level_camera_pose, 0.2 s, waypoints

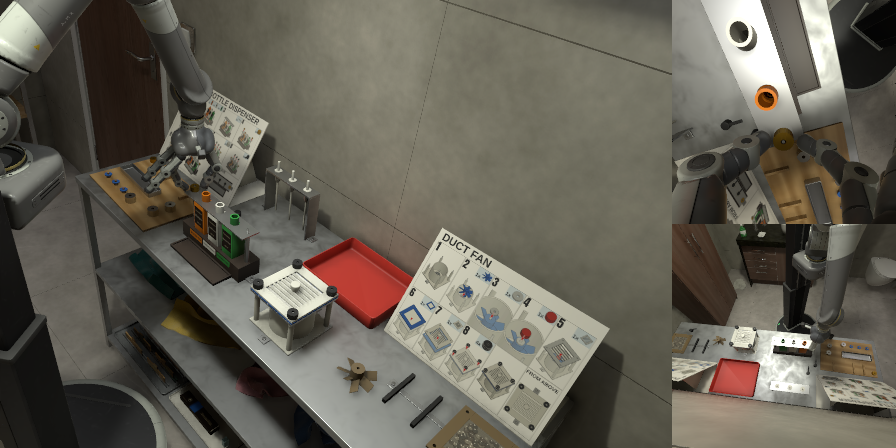R -297 805 1276, 0 100 0, -92 0 -39, 30, tips 0 -28 176, 30 125 157, 0 26 178, -30 125 157. Base. Camera 978, 7 57 82, 99 -13 0
R426701569500600500408500461030t500500500i500500500m500500500r500500500 B500500500

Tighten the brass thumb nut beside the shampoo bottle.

R426701569500600500407500462030t500502500m500498500r500499501
